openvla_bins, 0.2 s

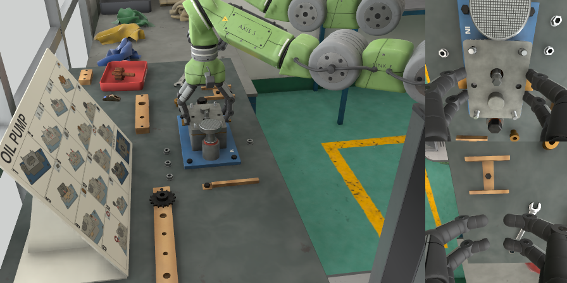R -10 -272 1339, 1 84 54, -99 9 -11, 18, tips 18 -17 131, 18 17 130, -18 17 130, -18 -17 130. L -16 -65 1089, 1 85 53, -99 9 -11, 78, tips 19 47 147, 18 -47 147, -18 -47 147, -18 47 147. Base. Camera 606, -2 -84 -54

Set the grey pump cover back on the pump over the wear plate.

128 128 128 128 128 128 37 128 128 128 128 128 128 128 128 128 128 128 128 128 128 128 128 128 128 133 128 141 129 128 109 131 128 107 132 128 152 131 128 128 128
